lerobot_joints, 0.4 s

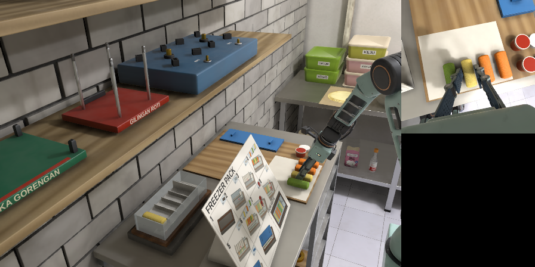R joints 14 19 -35 126 59 26 -98, 413 -301 45, 41 -14 -90, 0 -99 15, 35. Torso joints 340. Base. Camera 169 881 825, 45 -77 -46, -87 -48 -5
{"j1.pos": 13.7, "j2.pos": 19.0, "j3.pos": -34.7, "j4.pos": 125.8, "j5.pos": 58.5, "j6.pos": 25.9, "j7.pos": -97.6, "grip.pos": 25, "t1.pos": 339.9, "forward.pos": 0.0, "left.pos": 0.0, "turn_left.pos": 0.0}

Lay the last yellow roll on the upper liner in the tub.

{"j1.pos": 13.8, "j2.pos": 19.1, "j3.pos": -34.7, "j4.pos": 125.6, "j5.pos": 58.5, "j6.pos": 26.0, "j7.pos": -97.7, "grip.pos": 0, "t1.pos": 339.9, "forward.pos": 0.0, "left.pos": 0.0, "turn_left.pos": 0.0}
